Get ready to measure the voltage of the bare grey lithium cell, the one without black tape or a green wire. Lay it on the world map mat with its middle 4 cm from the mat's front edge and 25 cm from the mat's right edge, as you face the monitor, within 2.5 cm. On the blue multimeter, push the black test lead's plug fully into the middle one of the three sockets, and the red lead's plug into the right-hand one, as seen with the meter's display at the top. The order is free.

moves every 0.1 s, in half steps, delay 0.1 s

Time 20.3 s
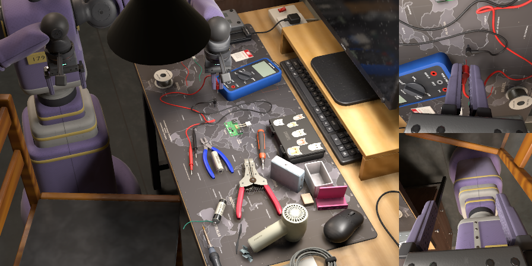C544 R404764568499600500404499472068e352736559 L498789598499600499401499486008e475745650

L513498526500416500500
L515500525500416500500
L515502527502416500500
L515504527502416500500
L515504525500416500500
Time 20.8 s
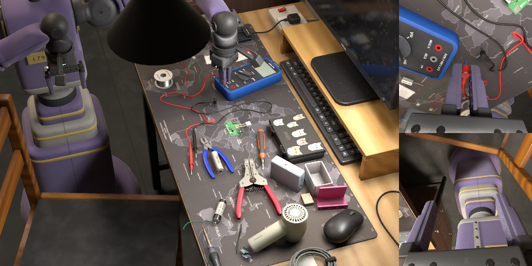C544 R404764568499600500404499472068e352736559 L503790604500600499443499418008e474739653

L515506525500418500500
L514508523500422500500
L511510520501434498500
L506510517501450498500
L501508510500472500500
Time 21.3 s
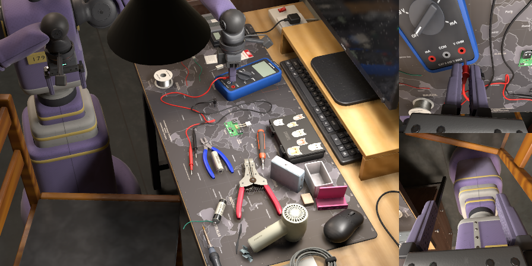C544 R404764568499600500404499472068e352736559 L508792610500600500514500401008e473736654

L499506504500490500500
hold
hold
L495498503498500500500
hold
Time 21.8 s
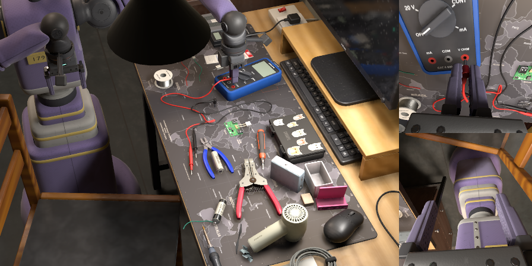C544 R404764568499600500404499472068e352736559 L509794611500600500527500404008e473736654

hold
L497500503
L497502503
L497510503
L497514503
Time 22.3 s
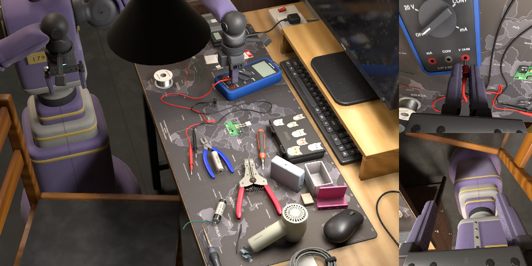C544 R404764568499600500404499472068e352736559 L509795611500600499528500404008e473736654

L497508503
hold
hold
L497502503
L497506503
L497510503
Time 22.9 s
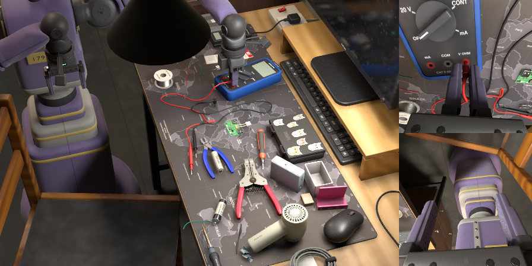C544 R404764568500600500404500472068e352736559 L509797611500600499528499404008e473737654

L497516503
L497518503
L497520503
L497522503
L497518503
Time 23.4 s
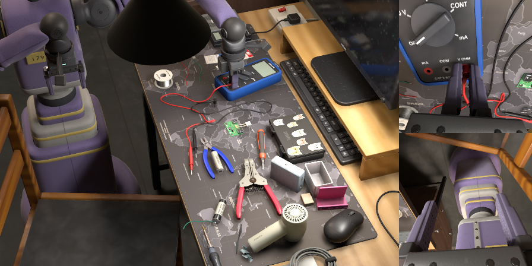C544 R404764568500600500404500472068e352736559 L509799611500600499528499404008e474738654

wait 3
L497512503
L497506503
L497502503
L497500503500500500510
L497498503500500500508
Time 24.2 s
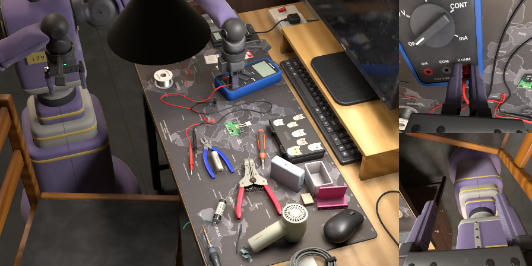C544 R404764568499600500404499472068e352736559 L509800611500600499528500404008e474738654

hold
hold
hold
L494490501
L492480500
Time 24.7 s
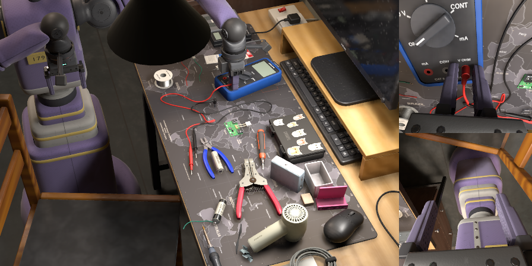C544 R404764568500600500404500472068e352736559 L509800611500600500528500404016e473738654

L483470490
L470466479500500500504
L454476466500502500500
L446492458
L453508462
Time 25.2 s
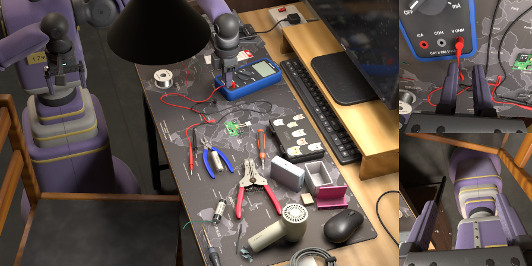C544 R404764568499600500404499472068e352736559 L502793606500600500527500404019e473736654

L466516474498502499500
L481516488
L491512498
hold
L497500503
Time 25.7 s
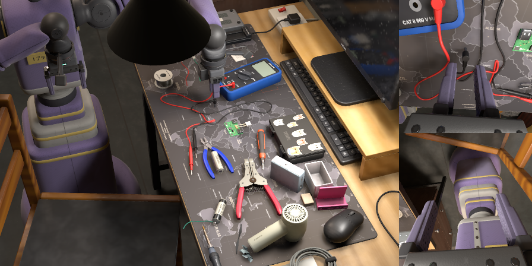C544 R404764568499600500404499472068e352736559 L495796599501600499526499403020e474740652

hold
hold
L497502505500498502500
L497508505
L499516502
L499520502500498502500
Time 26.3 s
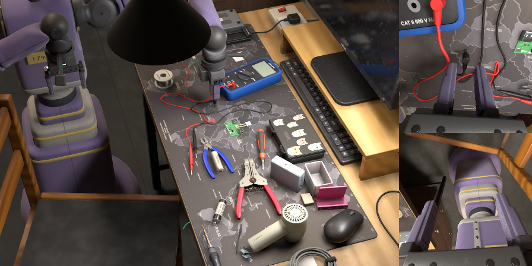C544 R404764568499600500404499472068e352736559 L495798599500600499527499404020e475741652

L497520505
L497518505
L497514503
L497508503
hold
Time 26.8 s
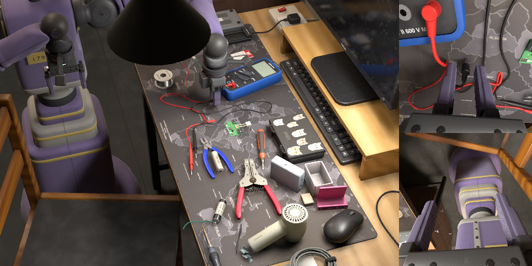C544 R404764568499600500404499472068e352736559 L495803599498600500528500404020e475743651

hold
L497498503500500500480
hold
hold
hold
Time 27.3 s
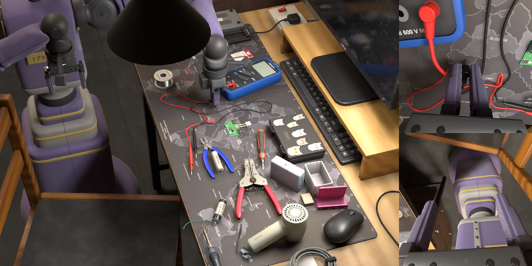C544 R404764568499600500404499472068e352736559 L495804599498600500528500404009e475744651

hold
hold
L497488505
L497478505
L500462508500500498500
L504450515
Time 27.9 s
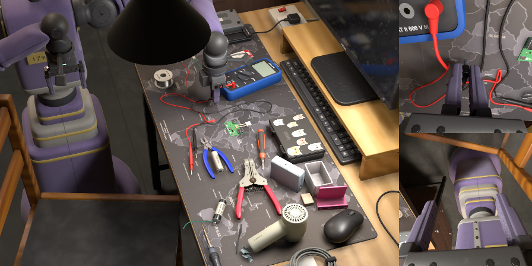C544 R404764568499600500404499472068e352736559 L496801599499600500528500404008e475743651

L515450533500498500500
L525458549500494500500
L530472558501492498500
L530490560501494498500
L525506547501494498500
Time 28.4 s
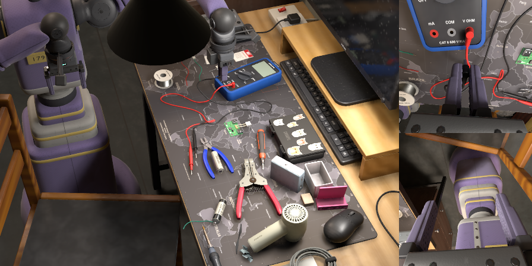C544 R404764568499600500404500472068e352736559 L502790611500600499532500405008e471732656

L516516531
L506516517
L500510506
L496504501
hold
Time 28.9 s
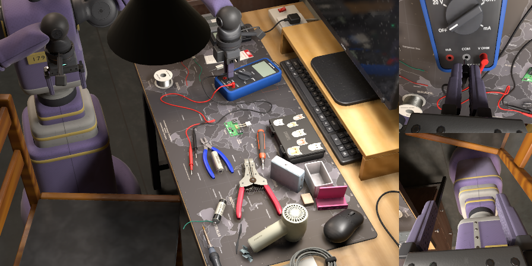C544 R404764568499600500404500472068e352736559 L506794616500600500534500406008e470731658

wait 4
L498498500
hold
hold
hold
L496500501
L496502501498500500500
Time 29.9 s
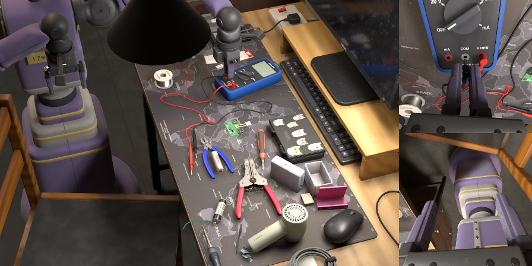C544 R404764568499600500404499472068e352736559 L506794616500600500534500406008e470732658

L499508502
L499514502
hold
hold
hold
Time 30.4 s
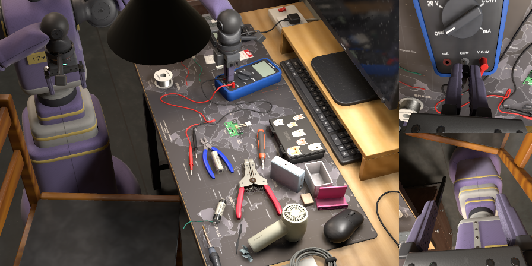C544 R404764568499600500404499472068e352736559 L506796616500600499534499406008e471732658

L497502503
L497506503
L496510501
L496516501
L496518501
L496520501
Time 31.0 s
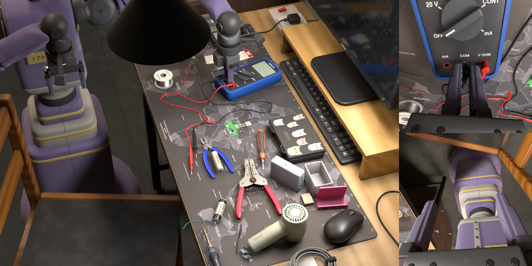C544 R404764568500600500404500472068e352736559 L506798616500600499534499406008e471733658

L496520501
L496516501
hold
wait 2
L496510501
L496506501
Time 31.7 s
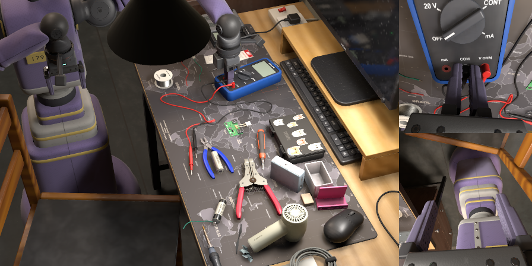C544 R404764568500600500404500472068e353736559 L506800616501600499534499406008e471734657

R499498502 L496502501
L496498501500500502510
L496498501500500500505
hold
hold
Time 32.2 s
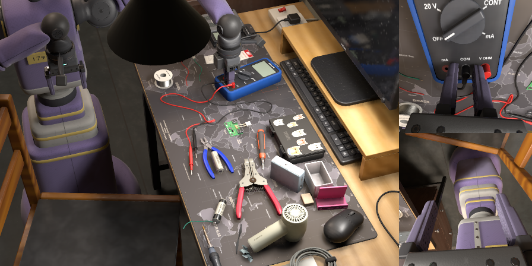C544 R404764568499600500404499472068e352736559 L506800616500600500534500406015e471734657

L497496503
L496488501498498500500
L496478493496494501507
L495470472492484500500
L490466447485470500500
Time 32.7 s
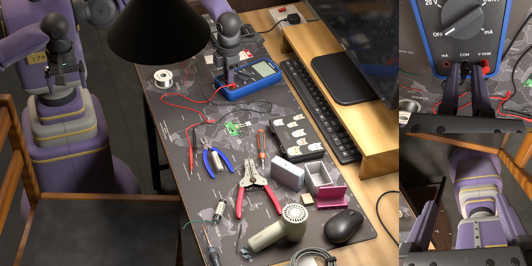C544 R404764568499600500404499472068e352736559 L505797615500600498536498407013e471733658

L488470422479456499500
L486476405473446499500
L485484394469442502500
L484490390469440506500
L485494394466440511500e517626444
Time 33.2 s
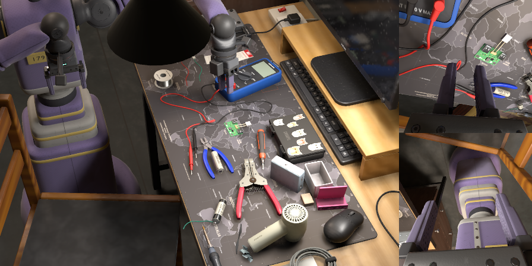C544 R404764568499600500404499472068e352736559 L503790592504598479571482432020e474740652

L486498396464440513500e504616429
L485502392465442515500
L482508391465444517500
L483512393464448520500
L484516397464450520500
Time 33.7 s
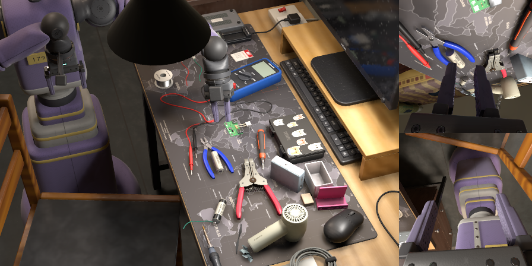C544 R404764568500600500404499472068e352736559 L500791562511588453598482488020e475766635

L485518411468458519500e463558427
L489520433475470515500e449564429
L491522463486482510500e458546451
L492516486493492504500e478522477
L497506497
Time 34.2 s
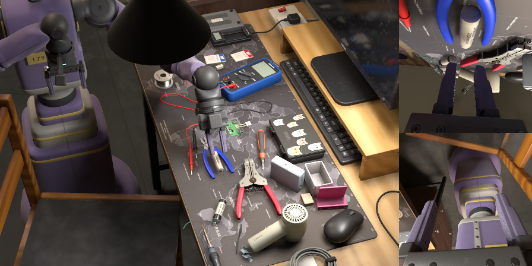C544 R404764568500600500404499472068e352736559 L497796541516576437597500524020e466779618

hold
hold
hold
L496502501502498500500
L498506500504498501500
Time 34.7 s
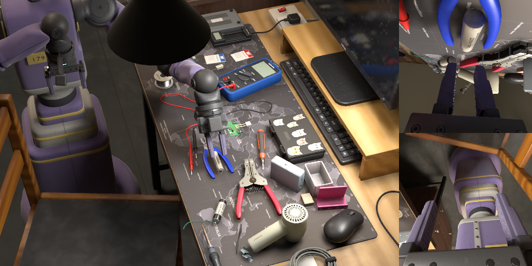C544 R404764568499600500404499472068e352736559 L497797540516575436597500525020e465781618

L498514499504500501500e488504478
L497518497504502501500e485506475
L498520499504500501500e488502478
L498518500504500501500e489502482
L498516500e490504486
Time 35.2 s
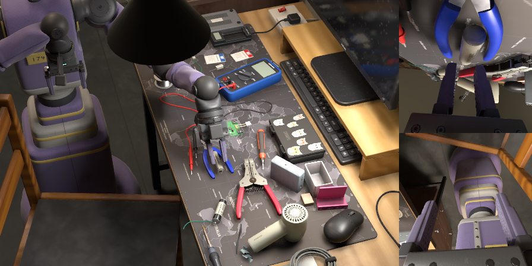C544 R404764568499600500404499472068e352736559 L497802539515579440597500525020e462782614

L498512500e491506488
L497508503e492504492
L497504503
L497500503
hold
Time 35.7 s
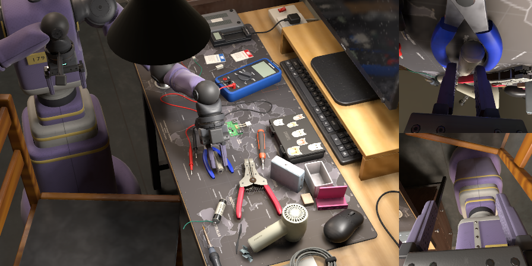C544 R404764568499600500404499472068e352736559 L497806539515579440597500525020e461783613

L497498503500500500480
hold
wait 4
L497492503
L496484501
L494476493e490494476
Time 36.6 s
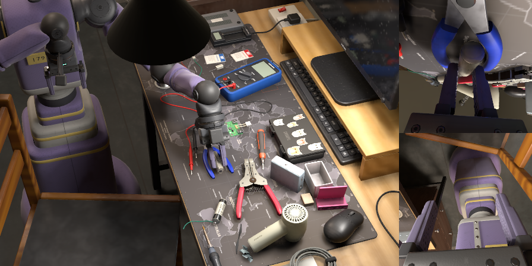C544 R404764568499600500404499472068e352736559 L497805539515579441597500525017e461783613

L488472485
L479474468
L474480455
L470488446500500498500
L466496441
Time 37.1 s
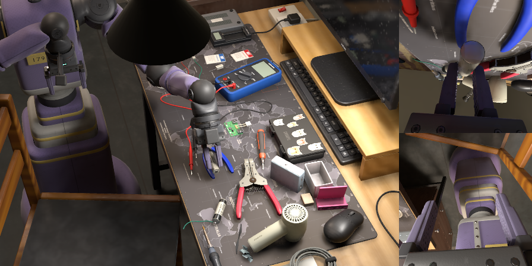C544 R404764568499600500404499472068e352736559 L494800531515579441597500525017e458780605

L467504443
L468510448
L474514461
L482516478
L490512492
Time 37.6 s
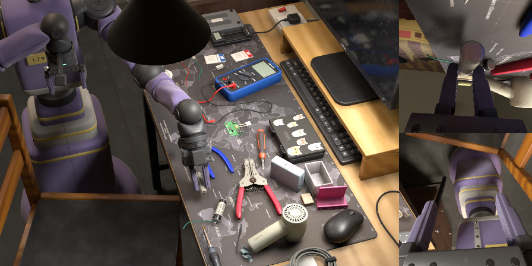C544 R404764568499600500404499472068e352736559 L486802516515579441597500525017e451772593

L494506501
L495502505
hold
hold
hold
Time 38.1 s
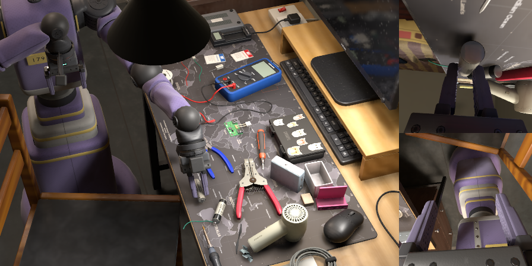C544 R404764568499600500404499472068e353736559 L486804514516579441597500525017e450770592

hold
hold
L494498508
L494502508
L495504505
L495502505
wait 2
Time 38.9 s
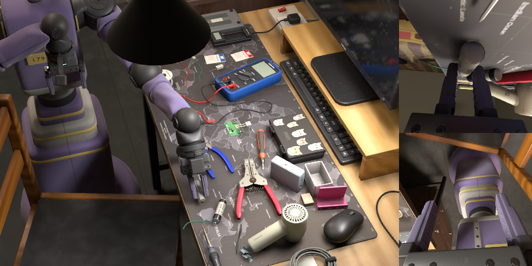C544 R404764568499600500404499472068e352736559 L486806514516579441597500525017e450770592

L496498507500500500513
hold
hold
hold
L493496506
L494488508
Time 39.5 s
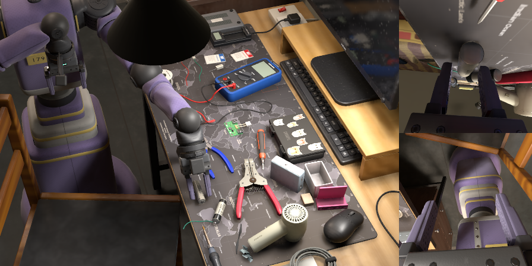C544 R404764568499600500404499472068e353736559 L486806514515579441597500525030e450770592

L492478510
L487462520
L481446530500500500538
L475436539e495526512
L473436546e482526503
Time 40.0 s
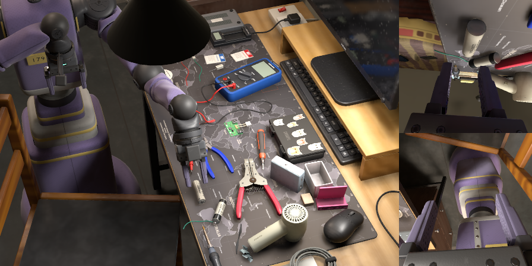C544 R404764568499600500404499472068e352736559 L483796518516579441597499525034e451774595

L477452539e480514495
L484468525e483504492
L491484513e490498492
L495494505
hold
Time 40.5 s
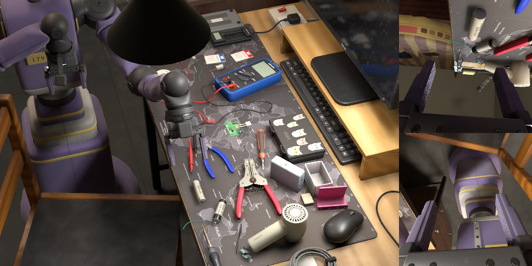C544 R404764568499600500404499472068e352736559 L479787525516579441597500525068e447779595

hold
hold
hold
hold
hold
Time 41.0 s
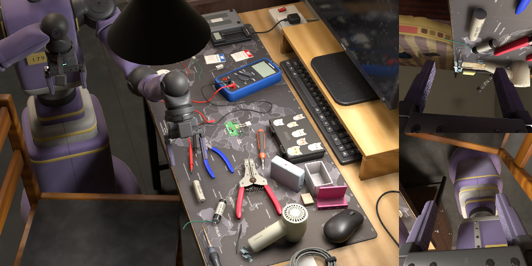C544 R404764568499600500404499472068e352736559 L479787525515579441597500525068e447779595

hold
hold
hold
hold
hold
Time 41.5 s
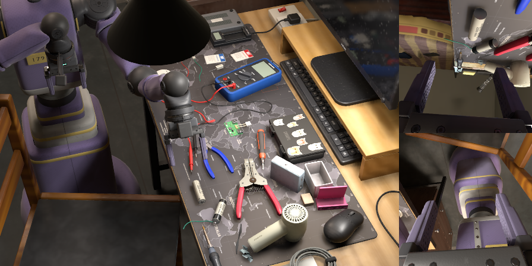C544 R404764568499600500404499472068e352736559 L479787525515579441597500525068e447779595

done
